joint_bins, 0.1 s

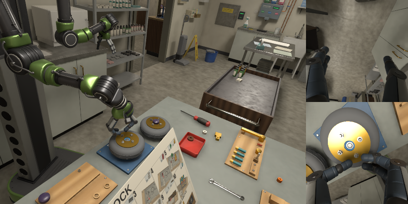R joints 4 12 78 31 -63 127, 592 -201 89, 0 0 -100, -75 -67 0, 18, tips 0 -18 129, 12 17 130, -12 17 130. L joints 63 -8 118 -43 -111 -86, 166 550 194, 4 13 -99, -98 17 -1, 126, tips 0 75 145, 12 -74 147, -12 -74 147. Torso joints 845. Base. Camera 816 -837 648, -14 85 -50, 97 23 12

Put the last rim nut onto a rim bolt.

129 129 129 132 120 119 37 128 128 128 128 128 128 128 128 128 128 128 128 128 128 128 255 128 128 128 128 128 128 128 128 128 128 128 128 128
